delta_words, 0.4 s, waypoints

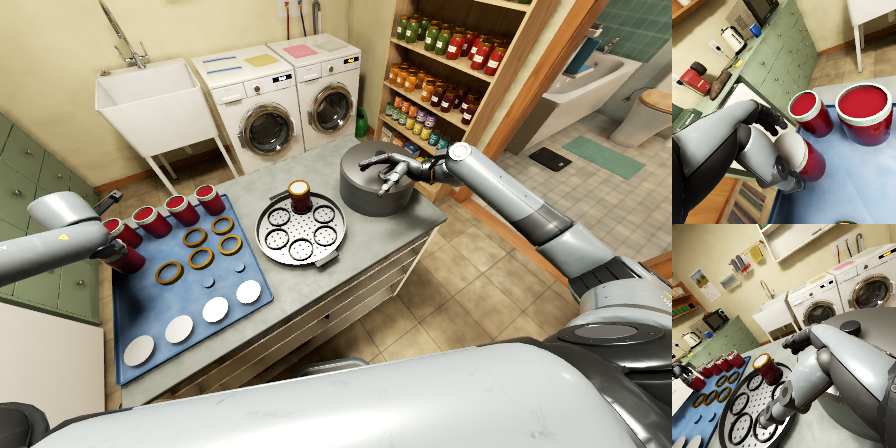R 103 442 484, -86 42 -29, -32 0 95, 96, tips 17 -13 122, 29 104 124, 6 107 124, -13 40 67. L -625 532 312, -1 100 0, 97 1 -23, 76, tips 17 0 124, 28 -93 125, 6 -93 125, -13 -40 67. Camera 644, 0 81 59, 100 0 0

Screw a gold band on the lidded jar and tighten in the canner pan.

R right 0t500500500i500502499m500501500r500501499 L right 63 up 45 near 15 ccw 4 open 7t500504500i500497500m500496500r500500500
